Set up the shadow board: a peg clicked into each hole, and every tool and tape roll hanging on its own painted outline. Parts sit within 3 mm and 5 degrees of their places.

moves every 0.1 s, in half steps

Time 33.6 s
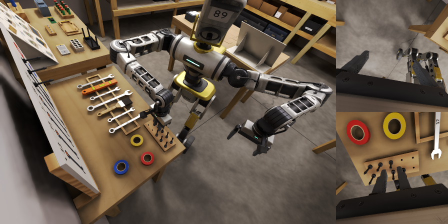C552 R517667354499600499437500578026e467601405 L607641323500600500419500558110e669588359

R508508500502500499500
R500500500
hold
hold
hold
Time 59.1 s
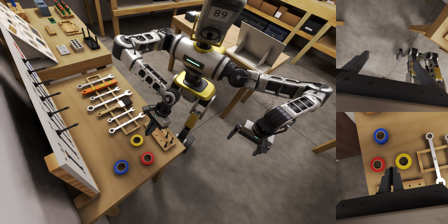C552 R502657338460586468437500578007e472593402 L607641323500600500419500558110e669588359

R416416422466500539500e512458503
R418414422468500539500e514462501
R420412423467500541500
R422410425467500541500
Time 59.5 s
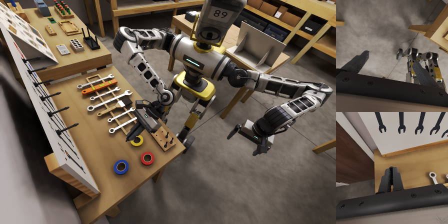C552 R484638321438560450437500578007e475585403 L607641323500600500419500558110e669588359

R424408426467500541500
R427406428465500543500
R432406434464498545500
R437410439465498543500
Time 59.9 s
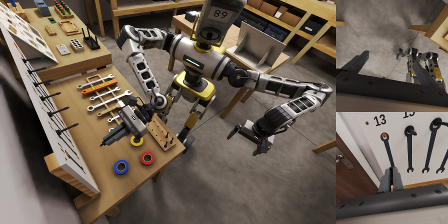C552 R469617307425524439437500578007e478582401 L607641323500600500419500558110e669588359

R442418444468500539500e522504485
R452440453476500531500e520510484
R463468466486498517500e512514486
R474490479
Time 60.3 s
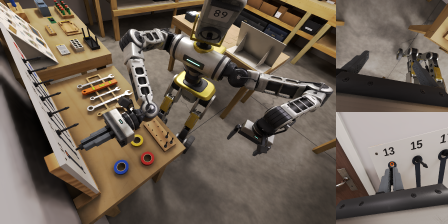C552 R459606298422500437437500578007e482584398 L607641323500600500419500558110e669588359

R488500491498500501500
hold
hold
hold
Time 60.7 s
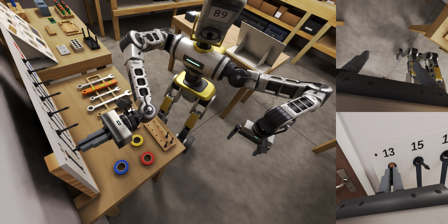C552 R459606297422499437437500578007e482585398 L607641323500600500419500558110e669588359

R491500494
R482498487
R479500485
R479502485
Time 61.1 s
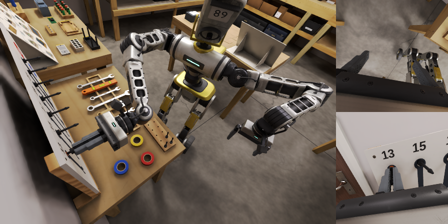C552 R455606295422499437437500578007e483586397 L607641323500600500419500558110e669588359

R478502480
R471500476
R474500479
R479500485
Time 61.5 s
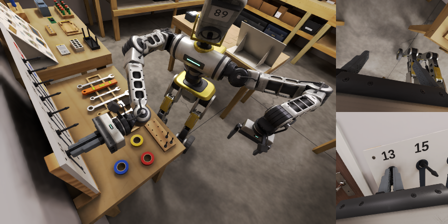C552 R454606293422500437437500578007e484589396 L607640323499600500419500558110e669588359

R489500495
R498500501
R499500504
hold
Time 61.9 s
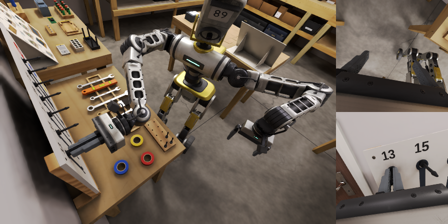C552 R454606293423500437437500577007e483588396 L607641322500600500419500558110e669588359

hold
R500500502500500500519
hold
hold
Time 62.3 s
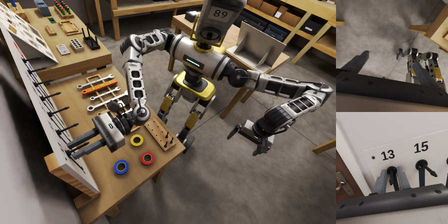C552 R454606293423500437437500577026e483588397 L607641323500600500419500558110e669588359

R500500500
R503500503
R522500518
R549502537502500499500
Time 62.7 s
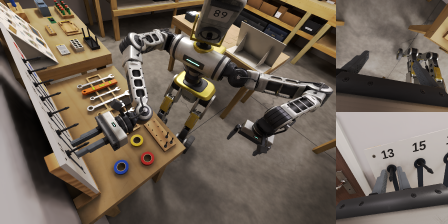C552 R457606296423500437437500577026e482586397 L607641323500600500419500558110e669588359

R575518556509500490500e496460517
R591540566515502479500
R590564559527502467500
R585584550535500457500
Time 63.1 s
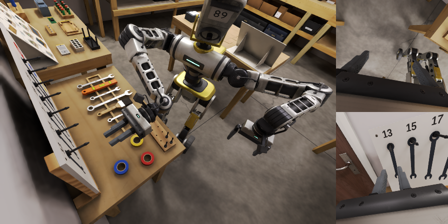C552 R475616308425522438437500578026e481580400 L607641323499600500419500558110e669588359

R582594545539500452500
R586596546541500450500
R589596547541500450500e505524487
R591594547541500452500
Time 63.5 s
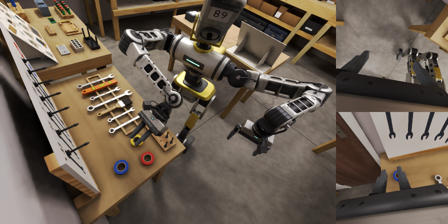C552 R494636318440564451437500578026e481584399 L607641323500600500419500558110e669588359

R592590545539500452500
R591588547539500452500
R591582547539500452500
R589574549539500452500
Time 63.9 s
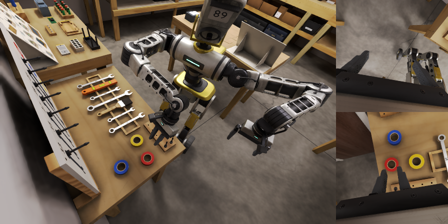C552 R513655329469591474437500578026e482594396 L607641323500600500419500558110e669588359

R585566548538500454500
R580558544536500455500
R562550534529500464500e510546492
R540540522520500476500e510532494
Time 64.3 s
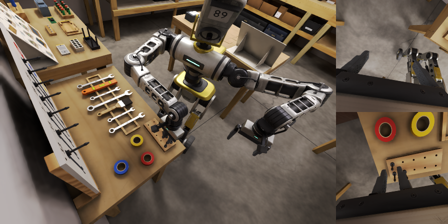C552 R528666337497600498437500578026e483606394 L607641323500600500419500558110e669588359

R520522511509500488500
hold
hold
R500514500
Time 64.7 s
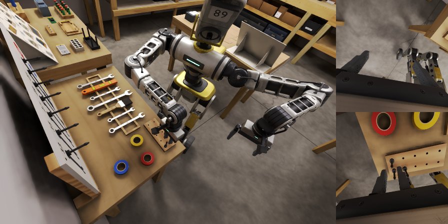C552 R530668338500600500437500578026e484608393 L607641323500600500419500558110e669588359

R500530500
R500552500
R498564500
R500558500
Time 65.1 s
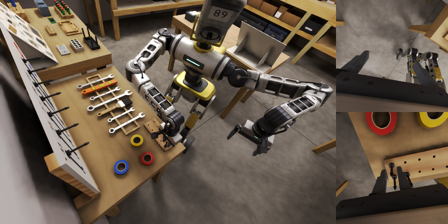C552 R530680338500600500437500578026e485613393 L607641323500600500419500558110e669588359

R500542500
R500524500
R498512500500500500474
hold
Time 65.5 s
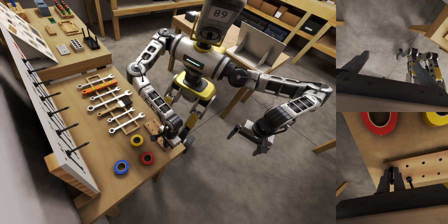C552 R530684338500600500437500578007e485617393 L607641323500600500419500558110e669588359

hold
hold
R500496500
R500478500
R491454504498500501500e485468502
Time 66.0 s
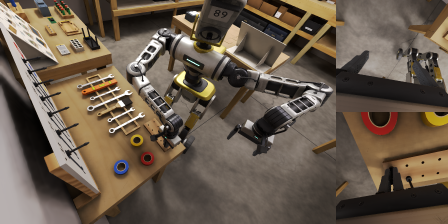C552 R530683338500600500437500578007e485616393 L607641323500600500419500558110e669588359

R457436516491500510500e454448520
R419426529485500521500
R391430539479500528500
R378438544476502531500
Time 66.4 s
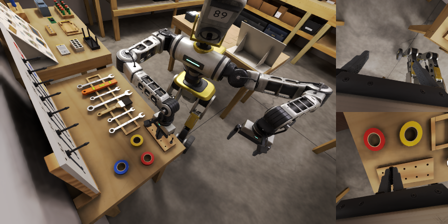C552 R515668343487598489437501577007e472604401 L607641323499600500419500558110e669588359

R373444547476502531500
R372446551478500530500e427448587
R374448553479500528500
R376450554479500528500
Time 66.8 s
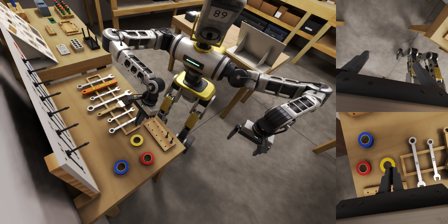C552 R488656354466590472437501578007e456594419 L607641323499600500419500558110e669588359

R377452556481500526500
R377450558481502526500
R376450560482502524500
R376450560482500524500e476500632
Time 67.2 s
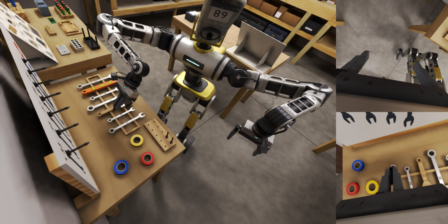C552 R461645366451577460437501578007e445591445 L607641323499600500419500558110e669588359

R378452561482500524500
R380450561482500524500
R378450561480500524500
R378448561479502526500
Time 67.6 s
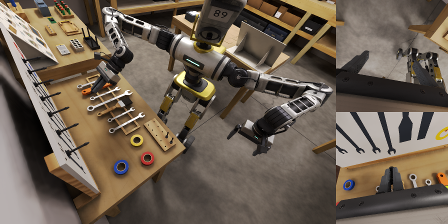C552 R435635379439561449437501577007e444596475 L607641323499600500419500558110e669588359

R378450561479502526500
R378448561479500526500
R378446561479500528500
R380442561476500529500
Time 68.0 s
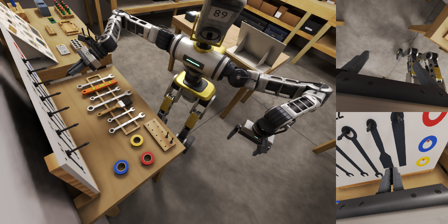C552 R409623392429539442437500578007e451605496 L607641323499600500419500558110e669588359

R380440559474500531500
R381438555473502533500
R388442546476502531500
R397450534479500528500
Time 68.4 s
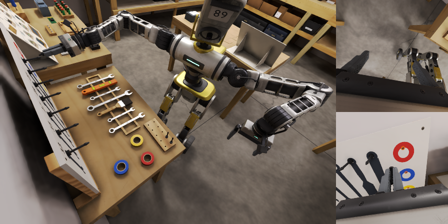C552 R383611404422511438437500578007e456608504 L607641323499600500419500558110e669588359

R422468514486498517500
R450486492
R476494488497500503500
hold
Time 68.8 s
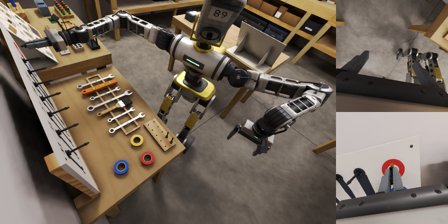C552 R371606405423500437437500577007e454606500 L607641323500600500419500558110e669588359

hold
hold
R493498494
R486498488
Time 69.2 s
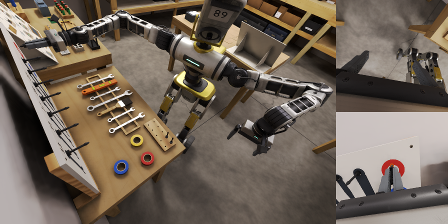C552 R371606405422500437437500578007e453606499 L607641323500600500419500558110e669588359

R483500484
R481500485
R478500482
R474500479
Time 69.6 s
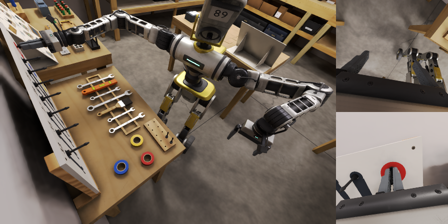C552 R367606402422499437437500578007e451605496 L607641323499600500419500558110e669588359

R478502480
hold
R493502494
R502502500
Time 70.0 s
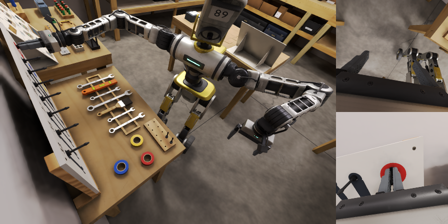C552 R366606401422499437437500578007e451605495 L607641323499600500419500558110e669588359

R503502503
R504502501500500498500
hold
hold
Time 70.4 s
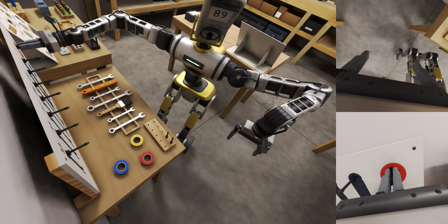C552 R367606401422500437437500578007e451605495 L607641323500600500418500558110e669588359

R504502501500498500519
hold
R502500500
hold
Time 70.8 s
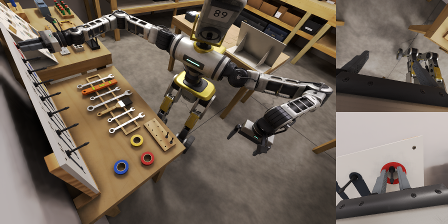C552 R367606401423500437437501577026e451605495 L607641323500600500419500558110e669588359

R503500503
R522500518
R545500534
R573502539
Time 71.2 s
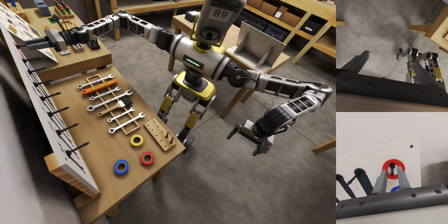C552 R374606406422500437437500578026e454607500 L607641323500600500419500558110e669588359

R594504527
R609512500503502497500
R620522472506504493500
R622536456512510486500
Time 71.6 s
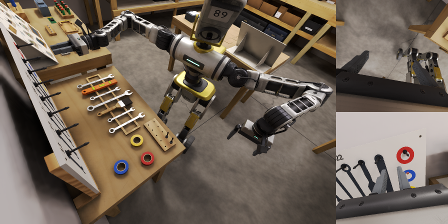C552 R398610405421504439439500579026e460609509 L607641323500600500419500558110e669588359

R619546451516514477500
R617558453520518470500
R616562454523520465500e440468399
R616564454524520463500e441454372
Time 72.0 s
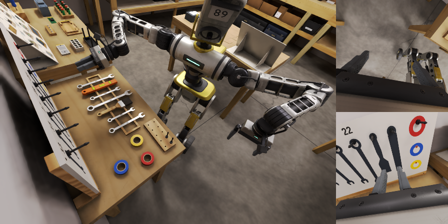C552 R423621395418531452450501586026e451605495 L607640323500600500419500558110e669588359

R618562455521520464500e449452349
R618558455519520465500e467458333
R621556452517520463500
R621554452515520465500e505476330
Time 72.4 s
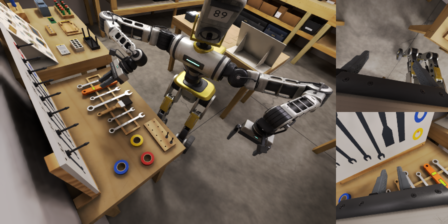C552 R448634385424557469463500593026e443596461 L607641323500600500419500558110e669588359

R623554452513518464500e526464344
R623552452511518464500e545448359
R623548452511518464500e560440375
R623548452510518461500e566452391
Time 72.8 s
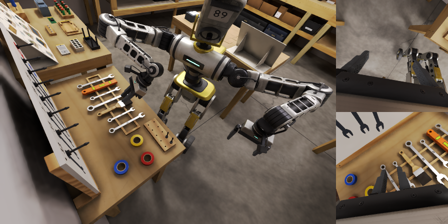C552 R474645375438577485476500597026e452586430 L607641323500600500419500558110e669588359

R625548453508520461500e561490402
R625548451508520461500e555524411
R628550449506518458500e550544422
R628546449503520455500e547550433
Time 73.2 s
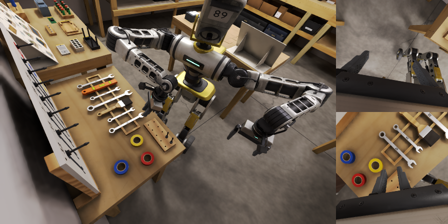C552 R501655365461592497491500600026e464588410 L607641323500600500419500558110e669588359

R628546449501522453500e545554443
R624546446499522452500e545562449
R618546447499522454500e536574463
R589542458496516464500
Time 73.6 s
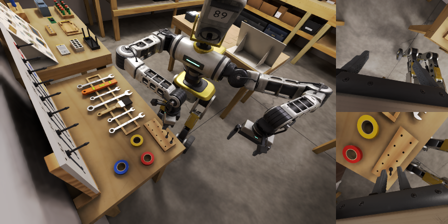C552 R527665354493600502508499600026e474601399 L607641323500600500419500558110e669588359

R554536472497510479500
R524520485497504489500
R505508495
R498502500
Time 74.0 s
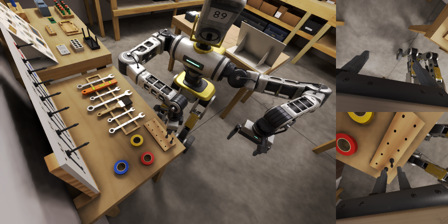C552 R532668352500600500511500599026e477607397 L607641323500600500419500558110e669589359

hold
R500502500
R498514501
R498530501
R498550500
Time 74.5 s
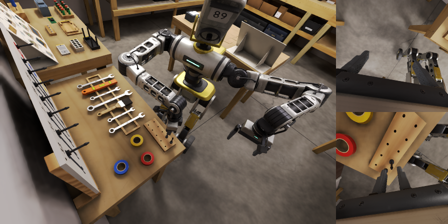C552 R532671352500600500511500599026e476609398 L607641323500600500419500558110e669589359

R500562500
R500558500
R500542500
R500524500
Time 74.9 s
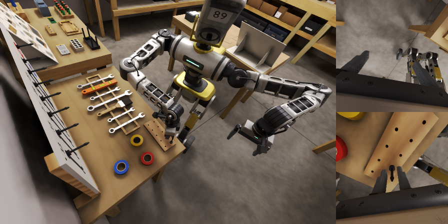C552 R532683352500600500511500599026e477616397 L607641323500600500419500558110e669589359

R500512500500500500474
hold
R500502500
hold
R500498500
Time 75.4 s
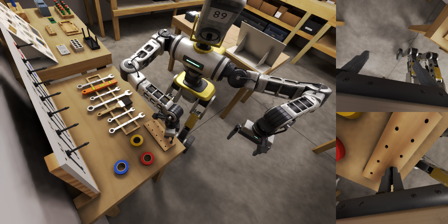C552 R532684352500600500511500599007e478616398 L607641323500600500419500558110e669589359

R500480502
R493460504500498502500
R460446519501494513500e479454509
R423444535503490523500e464442522
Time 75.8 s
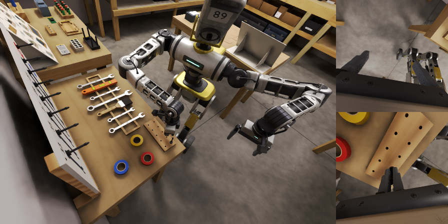C552 R528677353496600500509500600007e475611399 L607641323500600500419500558110e669589359

R394450546501484531500e452442536
R380460551502482535500e448448545
R374464553501482537500e445454555
R372466553499482537500e448454561
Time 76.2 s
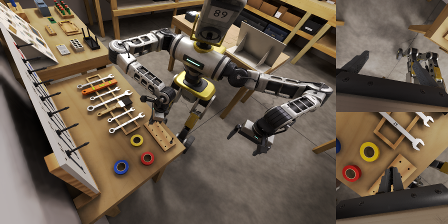C552 R504668364472596498496501600007e464600408 L607641323499600500419500558110e669588359

R370470550497482536500
R370470550498484534500
R372470551498484533500
R373470549496484532500
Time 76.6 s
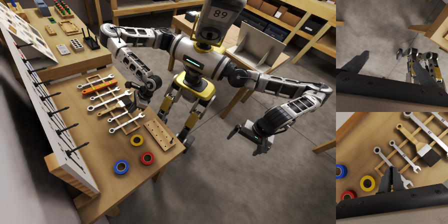C552 R476661375450586491483500599007e452592425 L607641323499600500419500558110e669588359

R375470549494486532500e463478600
R375470549492486531500e469484610
R375470547492484531500e475496617
R375470546490484531500e481512629
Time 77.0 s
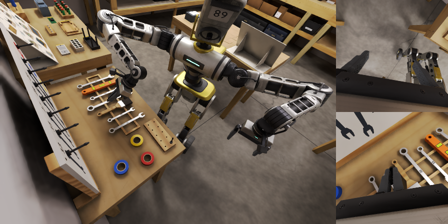C552 R449655385433572480472500596007e445589450 L607641323499600500419500558110e669588359

R376470544490484531500e489544637
R375468546488486530500e501562645
R374466545486486532500e517560640
R374464543486484534500e529552625
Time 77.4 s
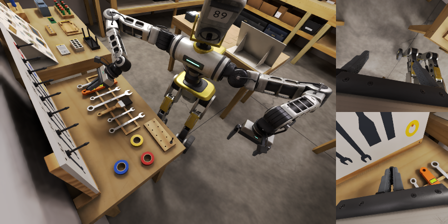C552 R422648394422554467461501592007e445600479 L607641323499600500419500558110e669588359

R375462541485482535500
R373460541483480535500
R374454535478478538500
R379452532474478539500
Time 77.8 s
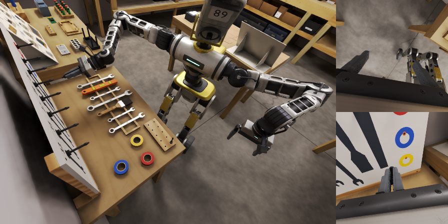C552 R395639403418527450448500586007e453607499 L607641323499600500419500558110e669588359

R393458525475480533500
R405464518479482528500
R426476500485488519500
R450490488494492509500
